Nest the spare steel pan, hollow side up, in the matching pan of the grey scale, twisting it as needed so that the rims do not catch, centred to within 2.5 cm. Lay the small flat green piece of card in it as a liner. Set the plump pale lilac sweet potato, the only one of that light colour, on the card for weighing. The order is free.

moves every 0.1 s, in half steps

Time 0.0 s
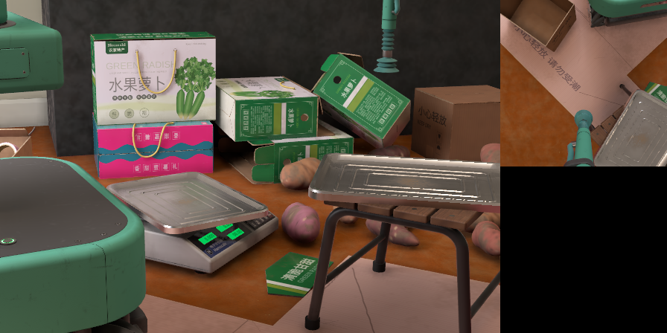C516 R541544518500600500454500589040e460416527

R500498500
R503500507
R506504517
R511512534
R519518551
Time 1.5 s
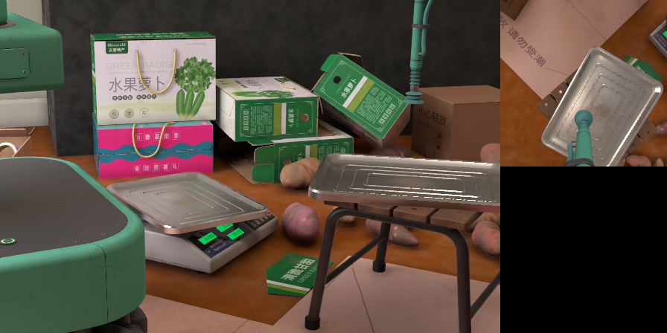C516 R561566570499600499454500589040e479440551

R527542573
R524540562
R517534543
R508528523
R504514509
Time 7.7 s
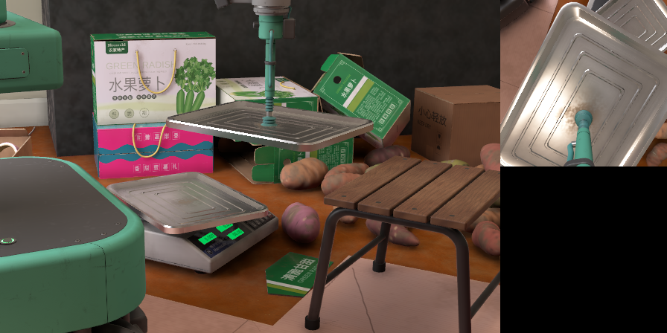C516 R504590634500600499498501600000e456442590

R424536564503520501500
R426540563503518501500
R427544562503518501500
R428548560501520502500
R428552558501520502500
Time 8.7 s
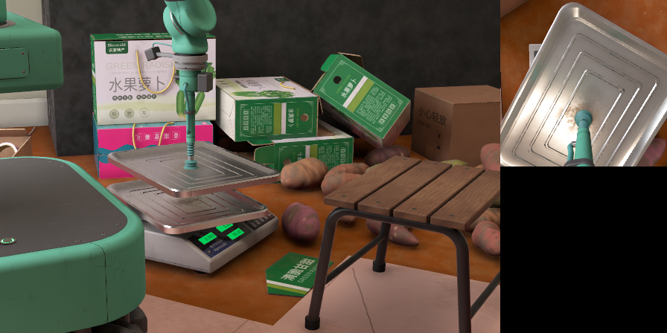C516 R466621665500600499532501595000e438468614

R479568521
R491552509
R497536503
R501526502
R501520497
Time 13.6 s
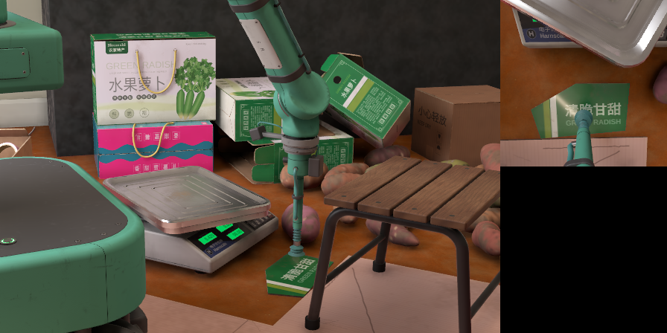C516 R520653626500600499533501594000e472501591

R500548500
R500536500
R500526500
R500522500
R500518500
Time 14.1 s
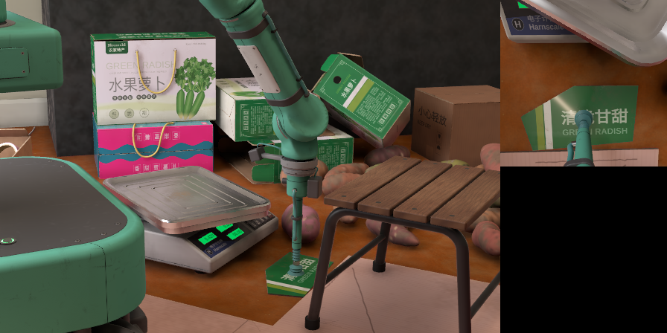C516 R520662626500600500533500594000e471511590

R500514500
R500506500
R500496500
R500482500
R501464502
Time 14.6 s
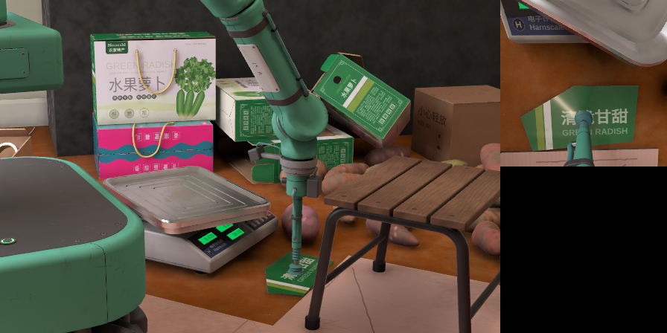C516 R520660626500600500533500594000e471509590

R500448500
R499438498
R500436500
R500442500
R500456500
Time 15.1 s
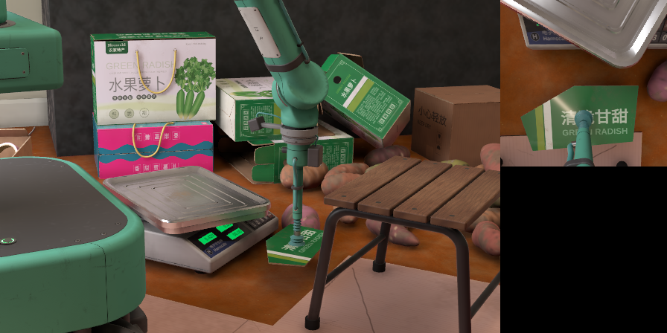C516 R520645626501600500533499594000e472493591

R500470500
R499486498
hold
hold
hold
hold
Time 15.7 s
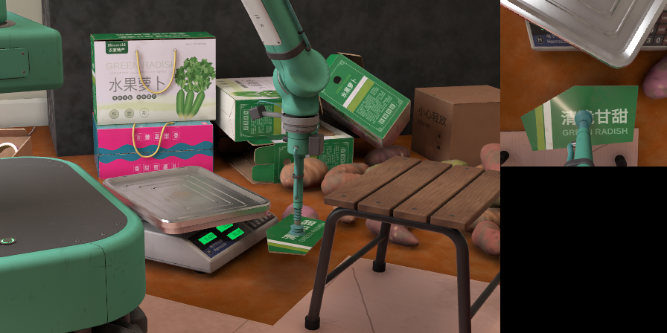C516 R520641626500600500533500594000e472489591

hold
hold
R501502502
hold
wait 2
R499486498
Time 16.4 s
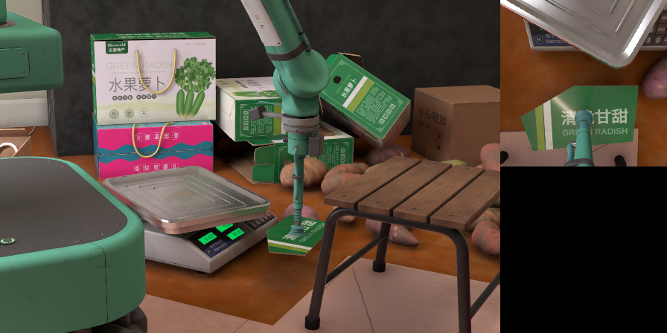C516 R520641626500600500533500594000e472489591

R498470501500498500500
R497448503500496500500
R492430506498492501500
R484412514499482503500
R472406520499474503500
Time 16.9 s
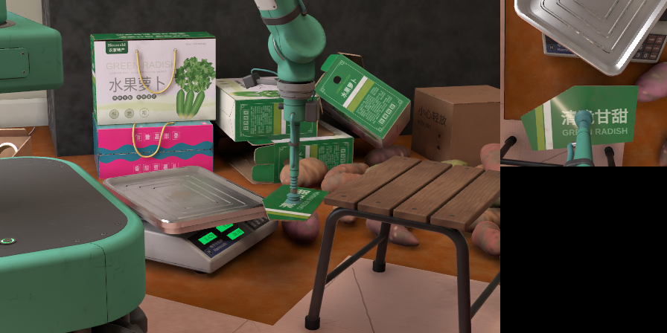C516 R517623628500600500523500597000e470474591

R459412530499470503500
R444424541498468501500
R433442551498466501500
R423460558499466503500
R418482560499468503500
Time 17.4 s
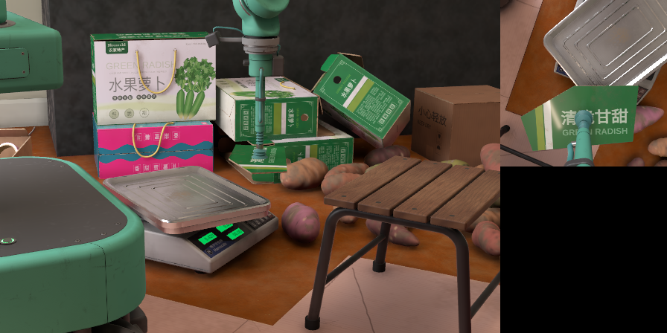C516 R500607641500600499492501600000e458456597

R417498563501468502500
R417512563501466502500
R418522562501466502500
R421534558503468501500
R425542557503468501500
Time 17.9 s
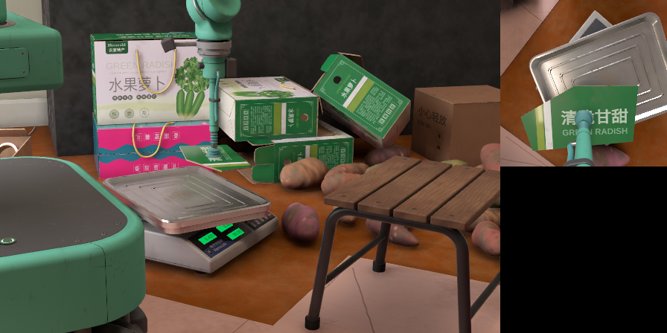C516 R477613658500600499461501592000e446459608

R428554553501470502500
R435562550500476500500
R450566539502486499500
R465564525503492501500
R482554513
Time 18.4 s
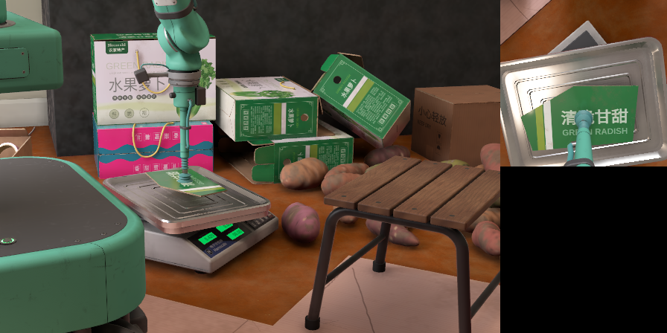C516 R463630668500600499447501585000e438474618

R495542504
R501530502
R499524498
R500512500
hold
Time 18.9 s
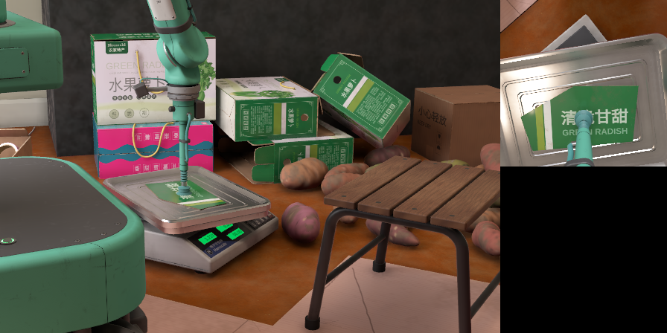C516 R463635669500600500447500585000e438481619

R498506496500500500500
hold
hold
R498502496500500500530
R498498496
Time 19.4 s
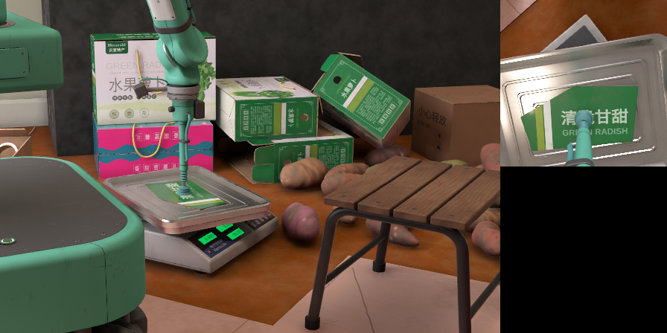C516 R463635669500600500447500585000e438481618

R499490498
R500482500
R502470499
R508462498
R527454501
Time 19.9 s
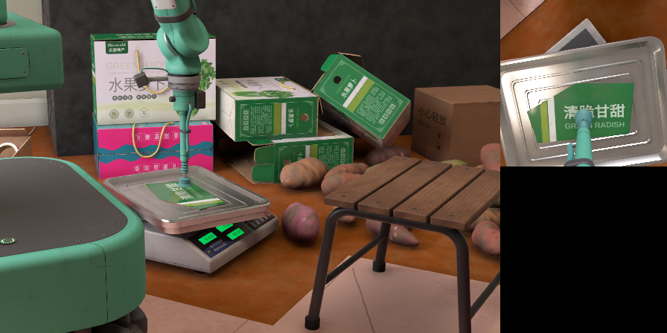C516 R464629669500600500447500585040e438475618

R548448504502500499500
R570448503506500495500
R587456502509500491500
R594464503509500491500
R597470506510500489500
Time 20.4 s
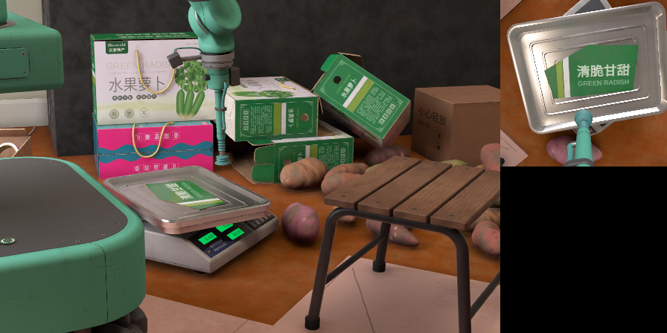C516 R486617670506600507447497585040e445468612

R599478505510500489500
R601482504510500489500
R601488504512500488500
R598494503513500490500
R585506503509500491500
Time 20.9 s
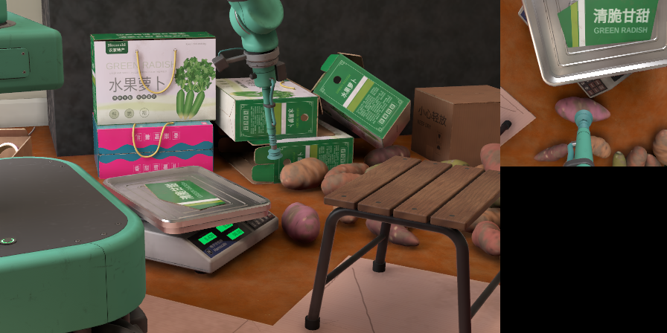C516 R513615671515597517446493584040e456472606

R572510504506500493500
R545516501
R524516500
R509510500
hold
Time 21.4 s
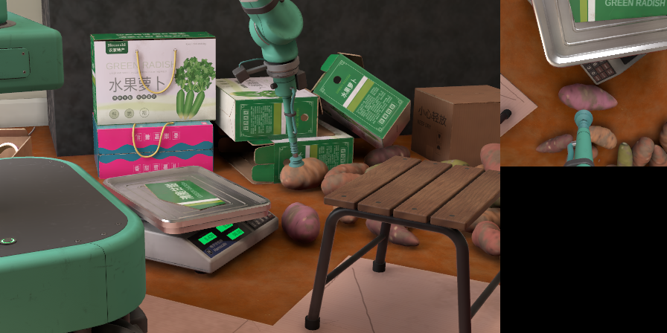C516 R522619672517597519446493584040e460480604

hold
R499498498502500499500
hold
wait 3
R498496501
R498494501
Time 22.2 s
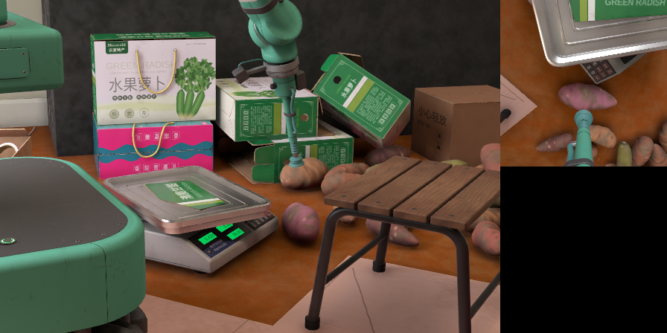C516 R522619672517597519446493584040e460480604

hold
hold
R500498500
hold
R500504500500500500460
R501514502
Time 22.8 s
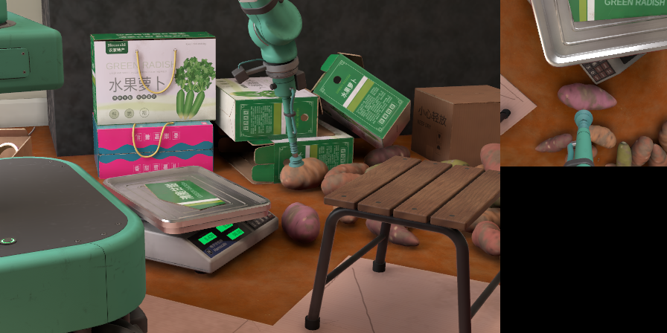C516 R522619672517597519446493584040e460480604

R500532504
R502548508
R503562512
R508566512
R510568511
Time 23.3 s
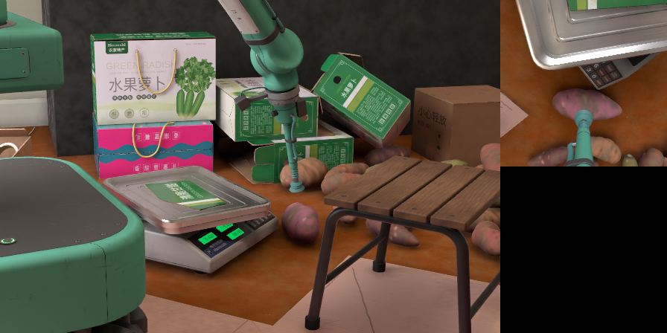C516 R523635674517597519446493584000e460497605

R510558511
R508548512
R509534509
R507528506
R507522506
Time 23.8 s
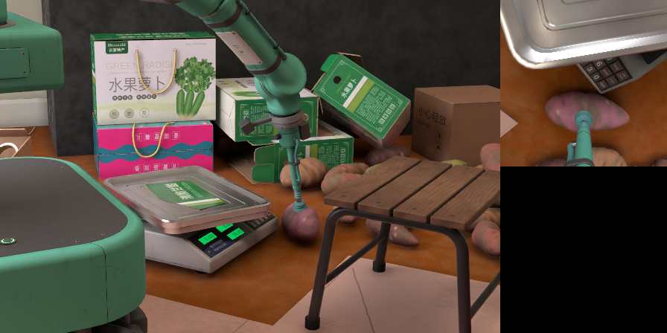C516 R525646677517597519446493584000e459517604

R504520505
hold
R497504499
R497494497
R497484497
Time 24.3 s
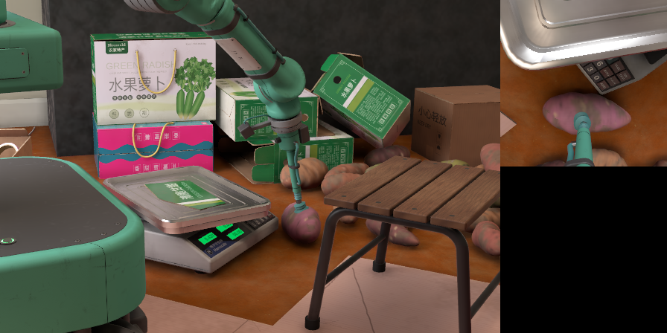C516 R525648677518597519446494584000e458521603

R500470500
R503456503
R503440503
R500434500
R501432502
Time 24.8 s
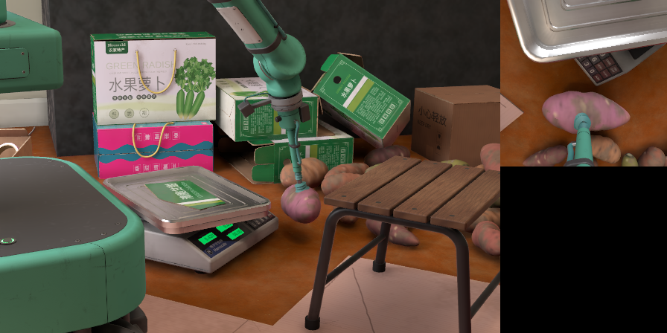C516 R525635677518597519446493584000e460505605

R500440500
R499454498
R500468500
hold
hold
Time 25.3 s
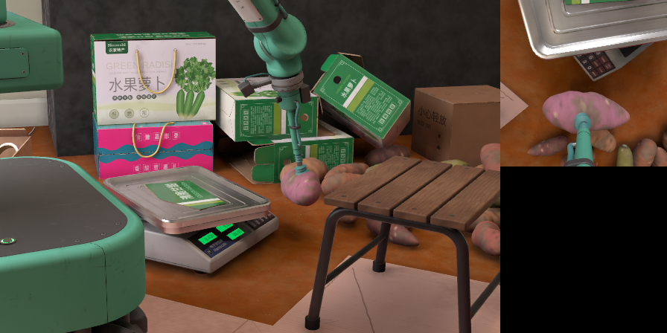C516 R525627677517597519446493584000e460494606

hold
R500494500503500501500
hold
hold
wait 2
R503498501
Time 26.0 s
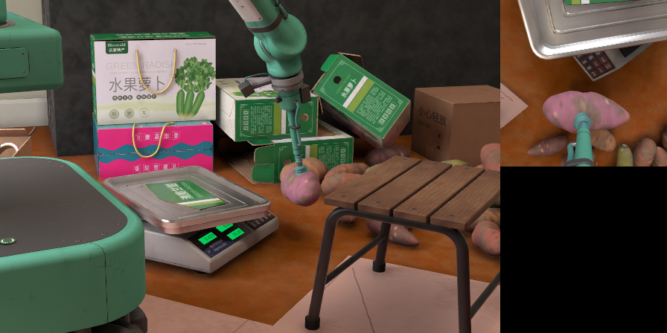C516 R525626677517597519446493584000e460494606

hold
hold
R501496502
hold
R500496500
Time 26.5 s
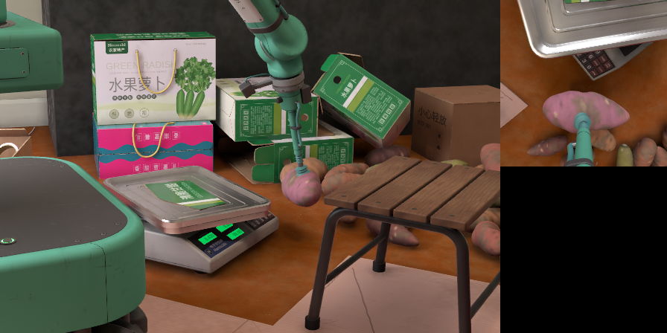C516 R525627677517597519446493584000e461495606

R497488497
R492476497
R482456499
R469444495501496502500
R455438492501492502500
